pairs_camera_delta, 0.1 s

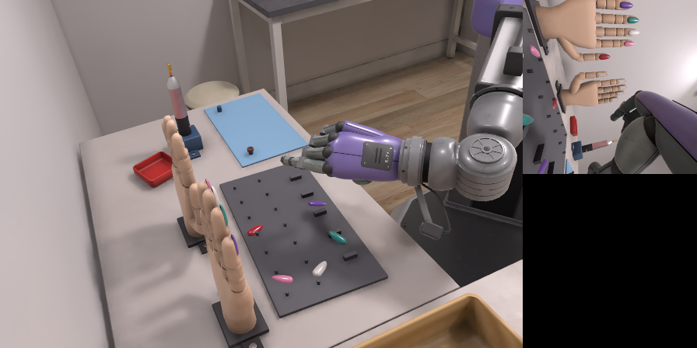R 74 -11 679, -52 2 85, -84 -19 -51, 43, tips 15 5 121, 15 90 121, 6 36 86, -9 32 78, -18 32 70. Base. Camera 1312, -11 -78 -61

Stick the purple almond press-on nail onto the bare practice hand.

position x=+0 y=+2 z=-1 rotation rx=-5.9 ry=+6.3 rz=+4.3 thumb thumb_x=+1 thumb_y=+1 thumb_z=-1 middle middle_x=+0 middle_y=+0 middle_z=+0 ring ring_x=+0 ring_y=+0 ring_z=-1 little little_x=+1 little_y=+0 little_z=+1 | base forward=+0 left=+0 turn_left=+0.0
